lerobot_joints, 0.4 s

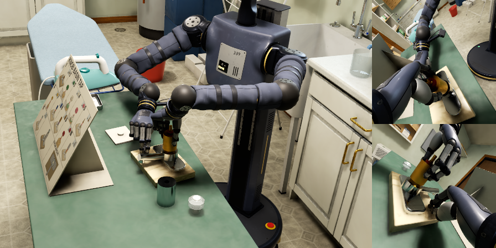R joints 59 27 -70 102 22 -43 45, 604 47 35, 41 32 -85, 67 53 52, 0, tips 16 48 122, 25 53 126, 7 52 126, -10 42 58, -22 42 53. L joints 97 31 -94 65 131 -83 -73, 575 129 107, -3 1 -100, 29 96 0, 39, tips 15 -19 125, 23 -74 125, 6 -73 126, -10 -43 56, -22 -41 51. Torso joints 629. Camera 1540 1027 919, -66 -57 -50, -68 73 6
{"right_j1.pos": 59.4, "right_j2.pos": 27.2, "right_j3.pos": -69.8, "right_j4.pos": 102.2, "right_j5.pos": 22.1, "right_j6.pos": -43.2, "right_j7.pos": 45.4, "right_grip.pos": 0, "right_thumb_x.pos": 15.8, "right_thumb_y.pos": 47.8, "right_thumb_z.pos": 121.6, "right_index_x.pos": 24.7, "right_index_y.pos": 52.6, "right_index_z.pos": 125.7, "right_middle_x.pos": 6.7, "right_middle_y.pos": 51.6, "right_middle_z.pos": 125.7, "right_ring_x.pos": -10.4, "right_ring_y.pos": 42.2, "right_ring_z.pos": 57.8, "right_little_x.pos": -21.7, "right_little_y.pos": 41.6, "right_little_z.pos": 52.6, "left_j1.pos": 97.2, "left_j2.pos": 31.2, "left_j3.pos": -93.7, "left_j4.pos": 65.3, "left_j5.pos": 131.4, "left_j6.pos": -83.5, "left_j7.pos": -73.4, "left_grip.pos": 41, "left_thumb_x.pos": 15.5, "left_thumb_y.pos": -19.1, "left_thumb_z.pos": 124.8, "left_index_x.pos": 23.3, "left_index_y.pos": -73.5, "left_index_z.pos": 125.3, "left_middle_x.pos": 6.3, "left_middle_y.pos": -72.6, "left_middle_z.pos": 125.9, "left_ring_x.pos": -10.4, "left_ring_y.pos": -43.3, "left_ring_z.pos": 55.6, "left_little_x.pos": -21.9, "left_little_y.pos": -41.4, "left_little_z.pos": 50.8, "t1.pos": 629.1}

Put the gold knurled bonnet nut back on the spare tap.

{"right_j1.pos": 59.0, "right_j2.pos": 26.6, "right_j3.pos": -70.5, "right_j4.pos": 100.7, "right_j5.pos": 22.4, "right_j6.pos": -42.8, "right_j7.pos": 45.2, "right_grip.pos": 0, "right_thumb_x.pos": 16.1, "right_thumb_y.pos": 48.7, "right_thumb_z.pos": 121.7, "right_index_x.pos": 22.9, "right_index_y.pos": 47.2, "right_index_z.pos": 123.6, "right_middle_x.pos": 6.0, "right_middle_y.pos": 44.8, "right_middle_z.pos": 123.0, "right_ring_x.pos": -10.6, "right_ring_y.pos": 42.4, "right_ring_z.pos": 57.7, "right_little_x.pos": -21.6, "right_little_y.pos": 41.4, "right_little_z.pos": 53.0, "left_j1.pos": 96.1, "left_j2.pos": 13.2, "left_j3.pos": -94.7, "left_j4.pos": 39.7, "left_j5.pos": 127.8, "left_j6.pos": -113.7, "left_j7.pos": -116.9, "left_grip.pos": 26, "left_thumb_x.pos": 15.5, "left_thumb_y.pos": -30.5, "left_thumb_z.pos": 122.6, "left_index_x.pos": 22.7, "left_index_y.pos": -67.5, "left_index_z.pos": 124.3, "left_middle_x.pos": 6.4, "left_middle_y.pos": -67.3, "left_middle_z.pos": 124.8, "left_ring_x.pos": -10.2, "left_ring_y.pos": -42.7, "left_ring_z.pos": 55.6, "left_little_x.pos": -21.3, "left_little_y.pos": -40.9, "left_little_z.pos": 51.6, "t1.pos": 628.0}
